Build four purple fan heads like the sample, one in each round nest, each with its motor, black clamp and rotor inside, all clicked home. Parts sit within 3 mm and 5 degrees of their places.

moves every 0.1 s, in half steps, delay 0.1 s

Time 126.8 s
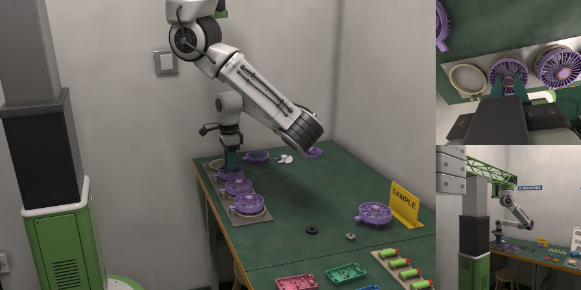C522 R504657573500600500523500403024e551599504

R500526500
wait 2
R500514498
R500502498500500500510
R500500498
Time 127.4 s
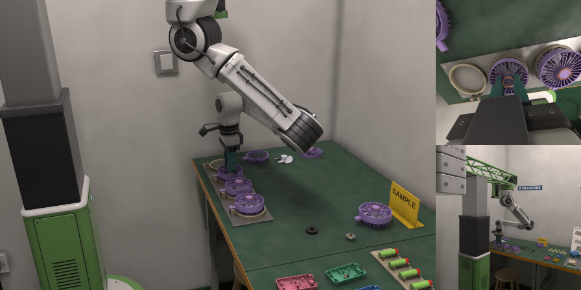C522 R504657573500600501523501403024e551599504

R500500500
hold
hold
hold
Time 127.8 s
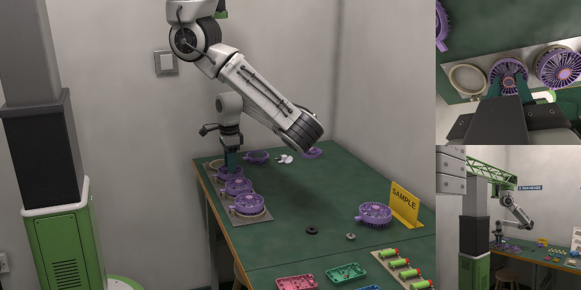C522 R504657573500600501523500403034e551599504

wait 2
R500482500
R505466505500500500540
R519464527500498500540e526480534
R533474551498496500540e534476553
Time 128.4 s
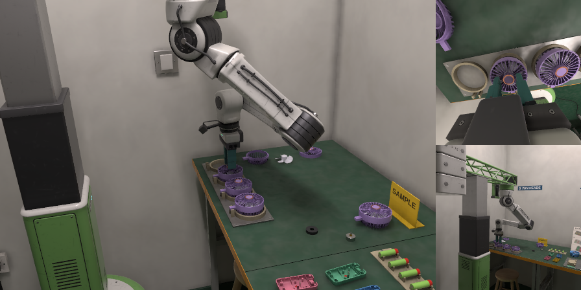C522 R505654574500600501523501403034e552598505

R547488569498494500540e526482558
R555500580500492500540e518490556
R558508585502492500538e514492554
R558514585502494500500e510492555
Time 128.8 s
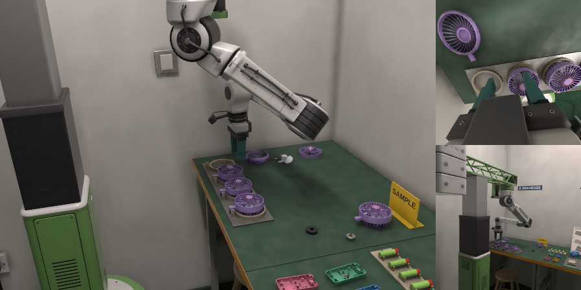C522 R515651589500600500528500404070e558594520

R557520583500494500500e508492556
R557524581500494500500e504494556
R549524571502494500500
R538524556
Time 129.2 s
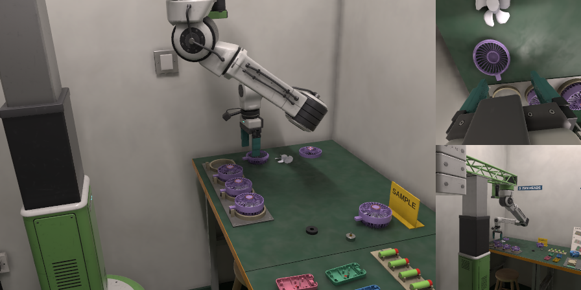C522 R527655606499600499532500405094e559593531

R527520538502496498500
R516516522
R508508509
hold
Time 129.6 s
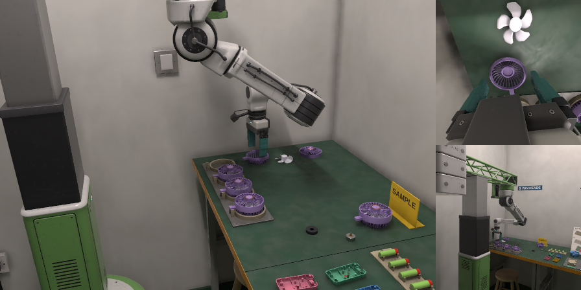C522 R532659613500600500534500406094e559592536

hold
hold
R498512500500498500500
R498522498
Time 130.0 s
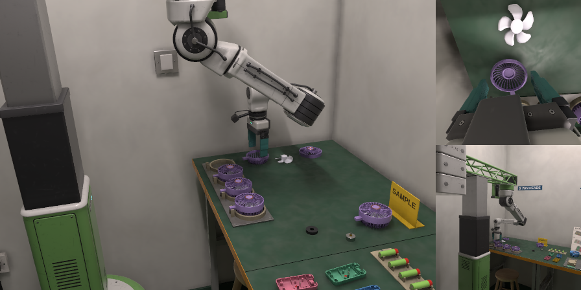C522 R532660614500600500534500406094e559592536

R498526498
R500522500
R500516500
hold
